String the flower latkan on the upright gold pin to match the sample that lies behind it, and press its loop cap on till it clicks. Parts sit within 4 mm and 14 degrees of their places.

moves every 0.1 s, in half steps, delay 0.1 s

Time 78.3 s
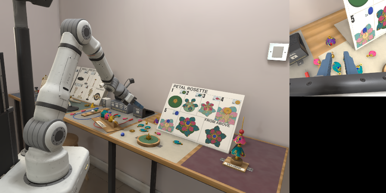C513 R496590547571561534543500410026e431491463

R417510578502480499500
R416510577502480499500
R416508577502482499500
R416508577502482499500
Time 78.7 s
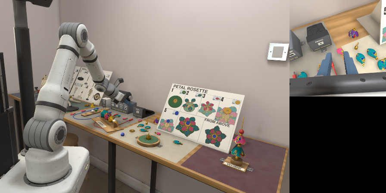C513 R478592564567560544555500417026e426495471

R416508577502482499500
R416508577502480499500
R416508577502480499500
R416510577502482499500
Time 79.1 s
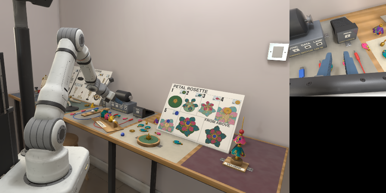C513 R460594580561559553565500424026e420499479

R416508577502482499500
R416508577503480500500
R416508577503480500500
R414510575502482499500
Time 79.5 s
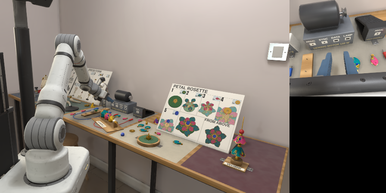C513 R443596596554558561575500434026e413505487

R414508575503482497500
R414508575504482499500
R416508577503480500500
R416508577502480499500
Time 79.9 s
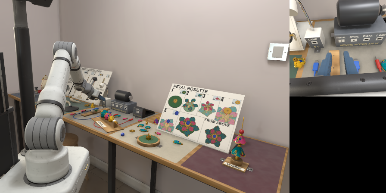C513 R425598612547556568583500444026e407514495

R416506574502482499500
R417508573503482500500
R426510568504482499500
R453518552503488500500
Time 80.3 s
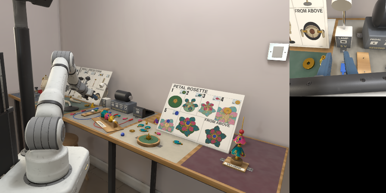C513 R407600628538556574589500455026e400525503

R481524533
R498516515
R501504504502498499500
hold
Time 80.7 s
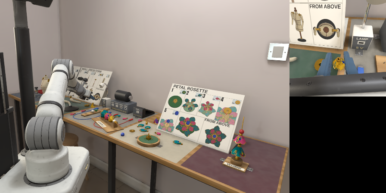C513 R401604635534555576591500459026e398534507

hold
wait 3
R502500499
hold
hold
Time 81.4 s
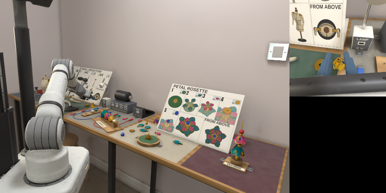C513 R401604635533554577592500460026e398534507

hold
R502510506
R506522513
R507534517
R506534516
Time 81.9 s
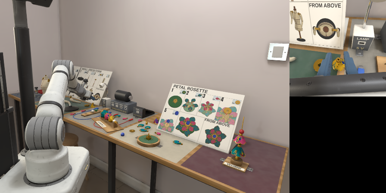C513 R401606637534554577592500460026e398536508

R504530510
R502520506
R500510500
hold
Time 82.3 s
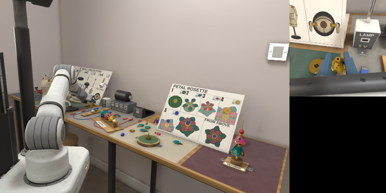C513 R402612639533554577592500460026e398541511

hold
R500498500500500500482
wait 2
R500500500
hold
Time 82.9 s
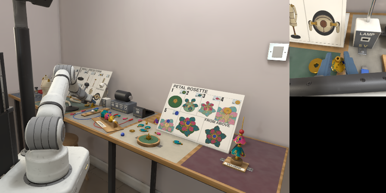C513 R402613639533554577592500460026e398541511

hold
hold
hold
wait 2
R500480500
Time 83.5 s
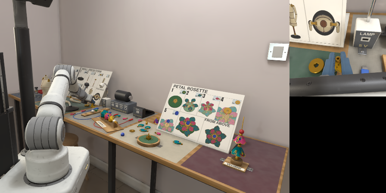C513 R402613639533554577592500460012e398541511

R505460496
R520438483500504500500
R539436466498510501500
R559444446498514501500
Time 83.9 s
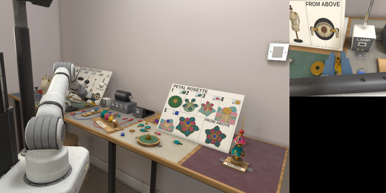C513 R404606638534554577591500459012e399536509

R575462428500516500500
R586472422500518500500
R584476420500520500500
R583476422500520500500
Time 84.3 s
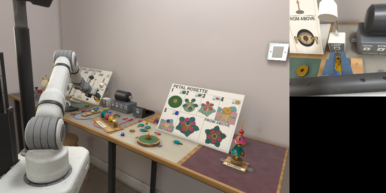C513 R418596624542554573587500450012e405521500

R583474422499520498500
R586474422497520500500
R583474422498520501500
R584474420500520500500
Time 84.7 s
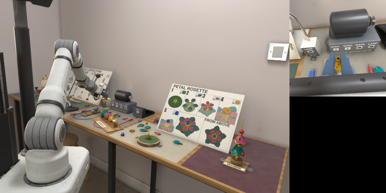C513 R435591608552554566579500439012e411509491

R584474420500520500500
R583474422500520500500
R583474422499520498500
R583474422499518498500
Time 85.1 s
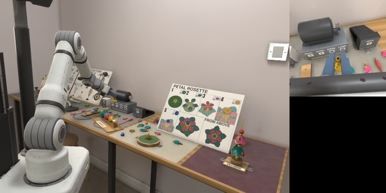C513 R453585591560554559570501428012e417501481

R583476422500518500500
R583476422500520500500
R582476420500520500500
R583476419500520500500
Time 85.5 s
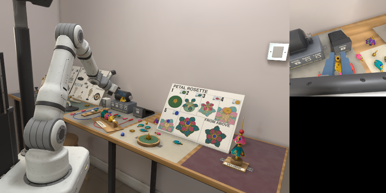C513 R470580575567554550560500420012e422494471

R583476419500520500500
R583478422497520500500
R583478422497518500500
R583478419500518500500
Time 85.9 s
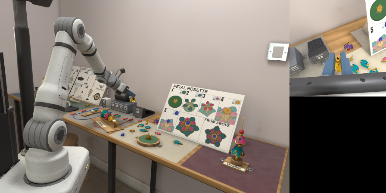C513 R488576558574555540548500412012e426490461

R583478419502520499500
R582480420500520500500
R582480420500520500500
R582480417500518500500
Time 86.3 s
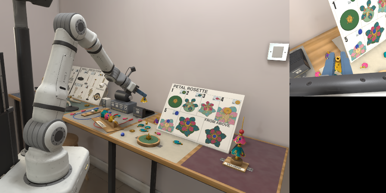C513 R505571541578555530536500407012e429487453

R582480417499518498500
R582480420499520498500
R582480420500520500500
R583482419500520500500
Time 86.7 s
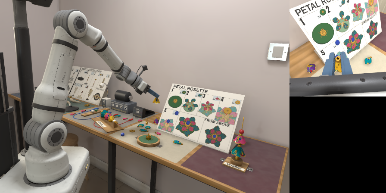C513 R522567524582555519523500403012e432485447

R582482417499518498500
R580484419499518498500
R580482419500520500500
R580482419500520500500
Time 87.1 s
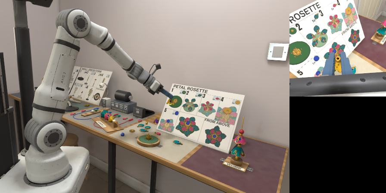C513 R539564507583555508510500400012e436485443

R583484419500518500500
R582484417499518498500
R580484419499520498500
R579484420502520499500
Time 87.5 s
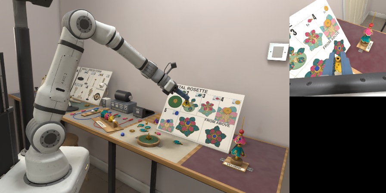C513 R557560490584555497496500400012e442486441

R580482419502518499500
R582484417499518498500
R580484419499518498500
R577484421500518500500
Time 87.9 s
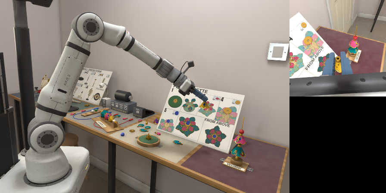C513 R573557473582555486483500402012e450489440

R571484427500518500500
R556488443499514498500
R539492460499510498500
R518494478
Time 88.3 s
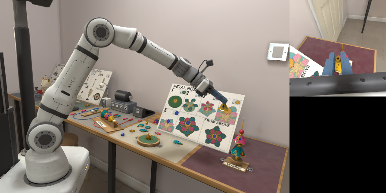C513 R588554458580555476471500404012e460493439

hold
hold
hold
hold
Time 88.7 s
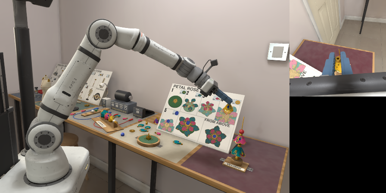C513 R591554455580554474469500405012e462493439

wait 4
R528500489
R555502478
R568510472
R560510477
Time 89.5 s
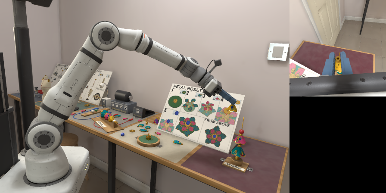C513 R596554453579555474469500405012e466496439

R539510484
R520514493
R506514498
R500514500
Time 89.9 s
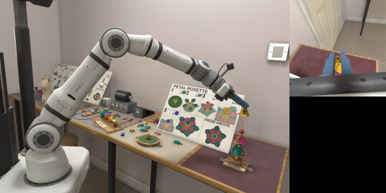C513 R605557450580555474469500405012e473500438

R500516500
R500518500
R500524500
R499530498
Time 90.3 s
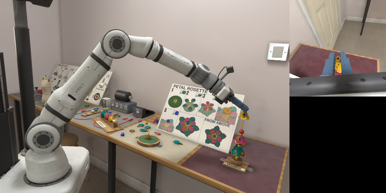C513 R605561450580555474469500405012e474501439

R497546500
R498558501
R500552503
R500536500500500500515
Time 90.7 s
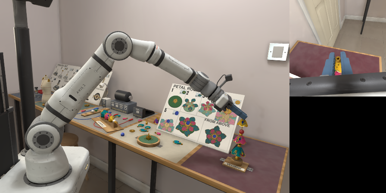C513 R605569450580554474469500405012e476503439

R499514498
hold
hold
hold
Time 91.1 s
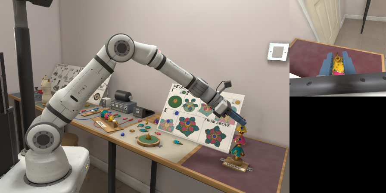C513 R605574450580554474469500405025e477504440

hold
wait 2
R483492507500500500506
R462486515
R439482527500496500500
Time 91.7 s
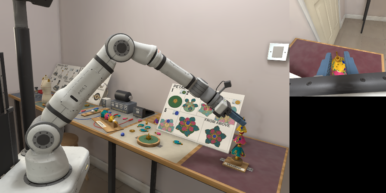C513 R604574450580554474469500405027e477504440

R422488539500492500500
R410498552500488500500
R405506562501484502500
R408514565501480502500
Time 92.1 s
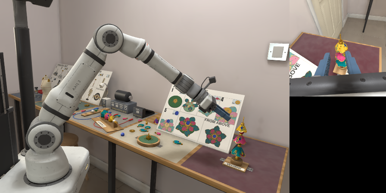C513 R589571458581554478474500403033e465496440

R409514567498480501500
R408514568498480501500
R408514568501480502500
R407514566501480502500
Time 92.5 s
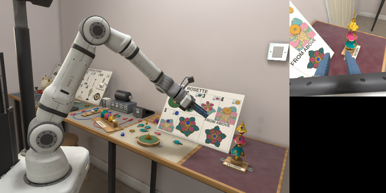C513 R570574472583554490488500401033e453490441

R408514568500480500500
R408514568500480500500
R408514565501480502500
R408514565500480503500
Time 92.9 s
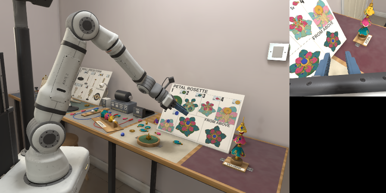C513 R550576486584554502502500400033e443487441

R408514568498478501500
R408514568500478500500
R407514566500480500500
R407514566501480502500
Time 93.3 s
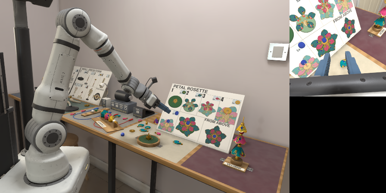C513 R531579500583554515518500402033e435485441

R407514566501480502500
R407514566500480500500
R405514568500478500500
R406514569500478500500
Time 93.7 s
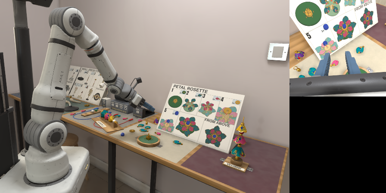C513 R511582513580554526531500405033e430484443

R407514566500480503500
R407514566500480503500
R407514566500480500500
R407514566500478500500
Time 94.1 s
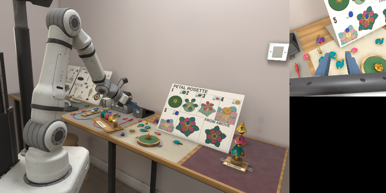C513 R491585528575555538545500411033e425485447

R405514568500478500500
R404512566501480502500
R404514566501480502500
R405514568500478500500
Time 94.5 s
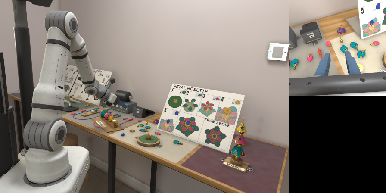C513 R471588541569554548557500418033e421486453

R407514566500478500500
R405512565500478500500
R405514565501480502500
R405514568501480502500
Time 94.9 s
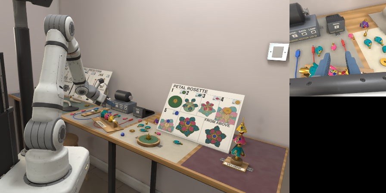C513 R451591555561554558569500428033e416489460

R406516569500478500500
R410520571500478500500
R413524574500478500500
R420530579500478500500
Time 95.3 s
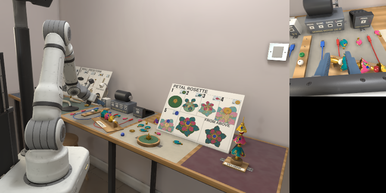C513 R432594569552554566579500439033e409493469

R425534582500480500500
R433536581501480502500
R439536575501482502500
R462534557500486500500
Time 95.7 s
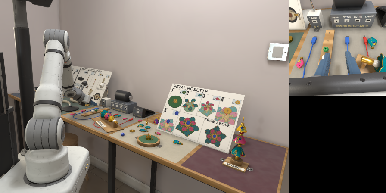C513 R416601586542554573587500451033e404502481

R486532536
R500520516
hold
hold
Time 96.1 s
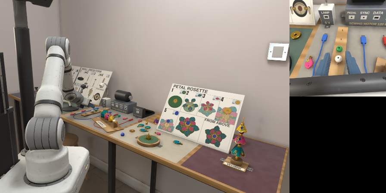C513 R410608595537554575590499456033e401508488

hold
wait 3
R503500500
hold
hold
